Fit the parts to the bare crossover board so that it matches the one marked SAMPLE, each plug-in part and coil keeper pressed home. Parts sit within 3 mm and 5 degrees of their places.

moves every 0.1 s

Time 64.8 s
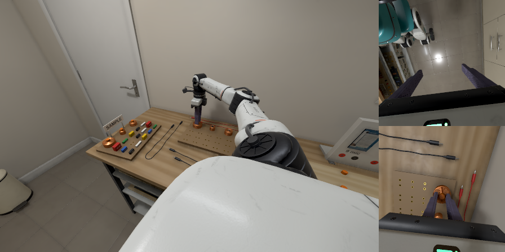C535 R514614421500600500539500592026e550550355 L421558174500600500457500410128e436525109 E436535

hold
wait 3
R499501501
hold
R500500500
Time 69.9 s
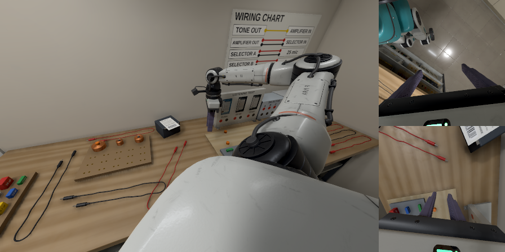C535 R527601387500600500502500600036e581521336 L421557174500600500457500410128e436525109 E436535

R524509495500493500500
R535511492500490500500
R541511490500488500500
R543513490500487500500
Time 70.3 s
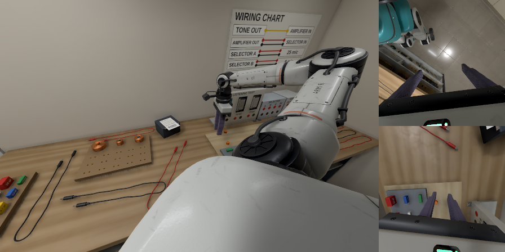C535 R541605384500600500488500599036e587517328 L421557174500600500457500410128e436525109 E436535

R541515491500488500500
R531516493500490500500
R519515495500493500500
R509512498500496500500e503504498
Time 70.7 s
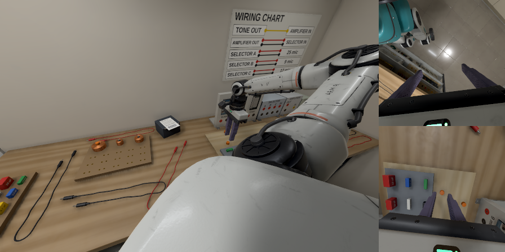C535 R555612381499600500473500596036e592516322 L421557174500600500457500410128e436525109 E436535

R503507500e502505500
R501502500500499499500
R500500500
hold
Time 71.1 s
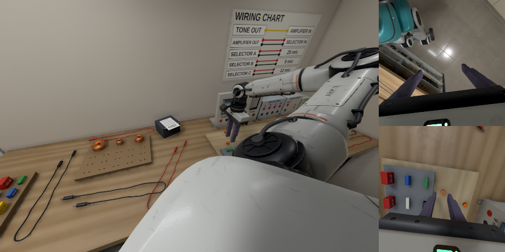C535 R556614381500600500470500596036e592517322 L421557174500600500457500410128e436525109 E436535

hold
hold
hold
hold
R501500500
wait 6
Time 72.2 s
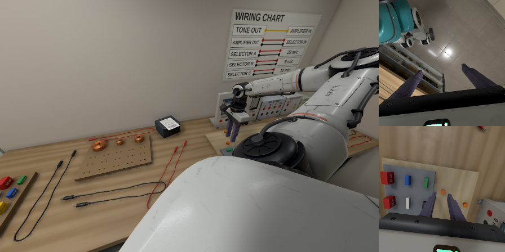C535 R556614381500600500471500596036e592517322 L421557174500600500457500410128e436525109 E436535

R498501501
R496504502
R496509502
R499514501
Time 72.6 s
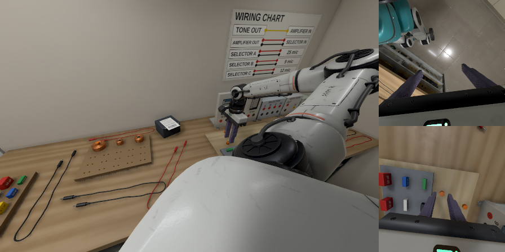C535 R555616381500600500470500596036e591518323 L421557174500600500457500410128e436525109 E436535

R500515500
R500515499
R500511499
R500506500
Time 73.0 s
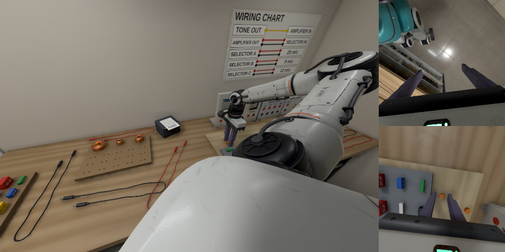C535 R555622381500600500471500596036e591519325 L421557174500600500457500410128e436525109 E436535

hold
R500501500
R500500500500500500464
hold
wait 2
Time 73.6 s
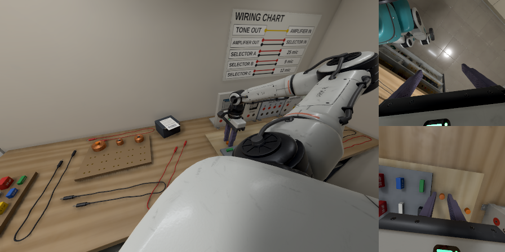C535 R555622381500600500471500596033e590519325 L421557174500600500457500410128e436525109 E436535

hold
hold
hold
hold
R500494500
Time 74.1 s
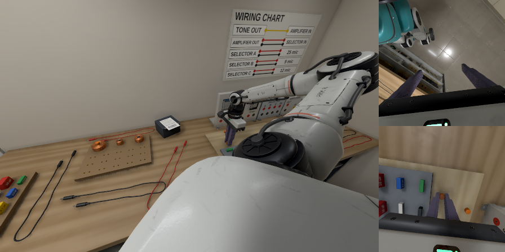C535 R555622381500600500471500596016e590519325 L421557174500600500457500410128e436525109 E436535

R500485500
R498474500
R494467501500501500500
R486464502499502500500e500496498
